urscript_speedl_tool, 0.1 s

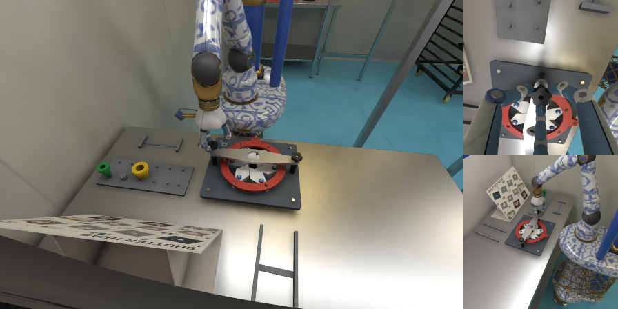R -68 488 499, -1 100 -2, 51 2 86, 28, tips 0 -22 146, 19 11 146, -19 11 146. Base. Camera 620, -1 73 68, 100 1 0

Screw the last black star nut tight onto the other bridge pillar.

speedl(in_tool([-0.003, 0.000, 0.023, 0.00, 0.00, 0.00]), a=5)
rq_move(232)
set_thumb([0.000, 0.000, 0.000])
set_index([0.000, 0.000, 0.000])
set_middle([0.000, 0.000, 0.000])
set_base([0.000, 0.000, 0.00])
